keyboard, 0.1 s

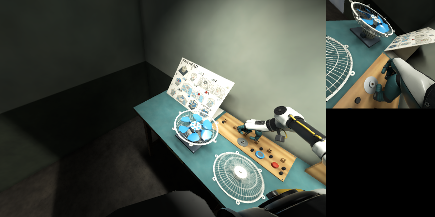R 460 651 406, -2 100 -2, -77 -1 63, 20, tips 16 22 106, 17 70 107, 6 43 74, -10 40 66, -21 39 59. Base. Head -15 46. Camera 708, 0 72 69, 100 0 0

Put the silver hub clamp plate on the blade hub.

> d1 f7
